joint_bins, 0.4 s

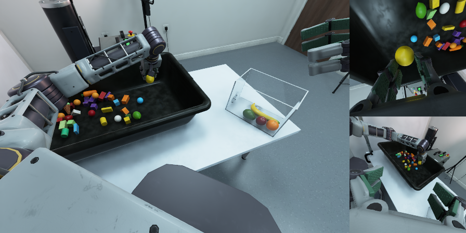R joints 60 38 -24 107 -70 89 -25, 510 -92 550, -1 85 -52, 100 -1 -4, 112. L joints 62 56 -57 96 45 -96 -103, 662 435 267, 31 40 -86, -75 66 4, 42. Torso joints 172. Camera 97 33 705, 60 27 -75, 41 -91 0

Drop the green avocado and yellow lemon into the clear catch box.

128 128 128 128 128 128 128 255 141 96 122 119 122 137 101 80 128
